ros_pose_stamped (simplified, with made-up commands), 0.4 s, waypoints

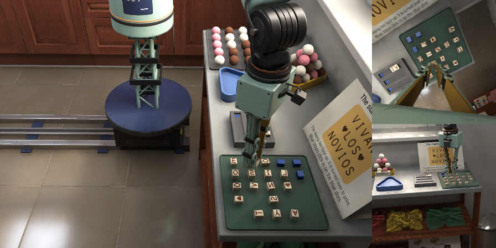R 973 369 86, 5 0 -100, 81 -58 4, 19. Base. Camera 1583 189 751, -73 1 -68, 0 100 1
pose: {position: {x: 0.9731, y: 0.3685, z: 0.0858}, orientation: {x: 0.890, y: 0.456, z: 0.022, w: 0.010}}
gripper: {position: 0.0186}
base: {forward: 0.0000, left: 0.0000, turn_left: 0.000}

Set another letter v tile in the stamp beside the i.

pose: {position: {x: 0.8676, y: 0.4068, z: 0.0852}, orientation: {x: 0.981, y: 0.192, z: 0.005, w: 0.007}}
gripper: {position: 0.0099}
